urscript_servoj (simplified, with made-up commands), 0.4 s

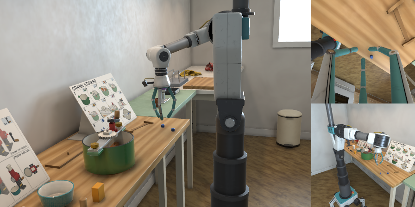R joints 82 85 -100 124 -102 76 -49, 322 -344 99, -1 -1 -100, 0 -100 1, 40, tips 0 -26 199, 23 14 200, -23 13 200. Torso joints 465. Base. Camera -14 1135 542, 24 -94 -24, -97 -23 -4
servoj([1.4314, 1.4841, -1.7492, 2.1643, -1.7784, 1.3292, -0.8617])
rq_move(197)
set_thumb([0.000, -0.026, 0.199])
set_index([0.023, 0.014, 0.200])
set_middle([-0.023, 0.013, 0.200])
set_torso([0.465])
set_base([0.000, 0.000, 0.0000])

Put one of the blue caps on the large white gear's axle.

servoj([1.3433, 1.6545, -1.7901, 2.0958, -1.8018, 1.1819, -1.0817])
set_thumb([0.000, -0.025, 0.199])
set_base([0.000, 0.000, 0.0002])
